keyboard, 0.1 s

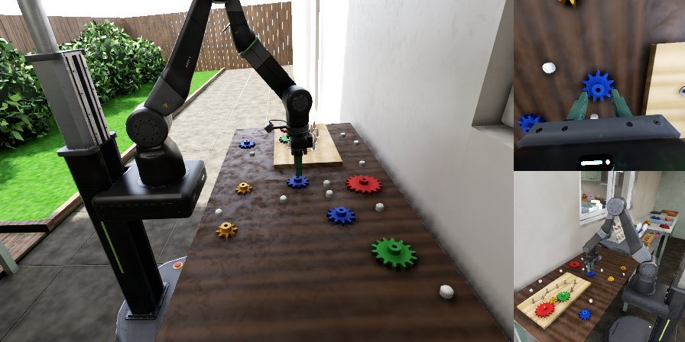R 100 432 833, 0 100 1, 4 -1 100, 44. Base. Camera 490, -4 46 89, 100 8 0

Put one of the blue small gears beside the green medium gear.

> a1 f10 s2
